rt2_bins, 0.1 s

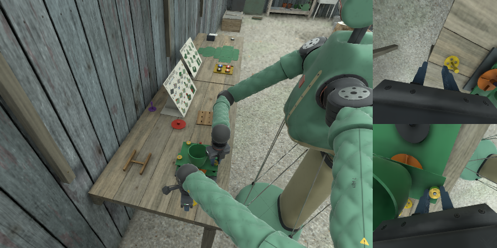R 481 227 122, 0 -1 -100, -82 -58 0, 25. L 571 479 122, 0 -1 -100, 19 -98 1, 36. Base. Camera 484 890 944, 17 -73 -66, -97 -24 2

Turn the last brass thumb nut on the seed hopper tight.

0 128 128 128 128 128 128 255 128 128 128 128 128 128 171 128 128 128
